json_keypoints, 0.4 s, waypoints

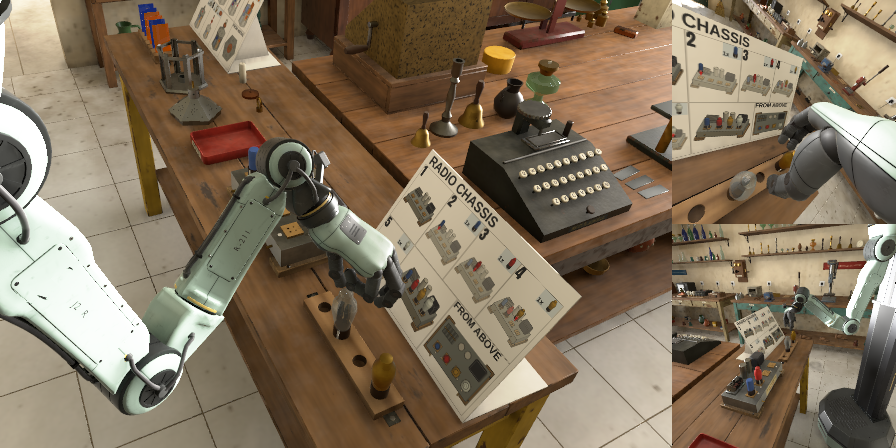R 496 -204 990, 6 -3 -100, 7 -100 3, 55, tips 20 19 148, 31 93 150, 8 93 149, -13 48 80. Base. Camera -118 -428 1683, 69 32 -65, 47 -88 7
{"arm": {"points": [488.5, -200.9, 1109.5, 493.7, -166.8, 988.6, 498.6, -241.3, 990.9], "thumb": [19.7, 19.3, 148.1], "index": [30.6, 93.1, 149.7], "middle": [8.2, 93.0, 149.4], "ring": [-13.4, 48.5, 79.7]}, "base": [0.0, 0.0, 0.000]}

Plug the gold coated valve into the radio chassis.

{"arm": {"points": [442.8, -278.4, 1086.8, 441.9, -241.4, 966.7, 444.7, -315.9, 966.8], "index": [30.6, 93.2, 149.7], "middle": [8.2, 93.1, 149.4], "ring": [-13.3, 48.5, 79.9]}}
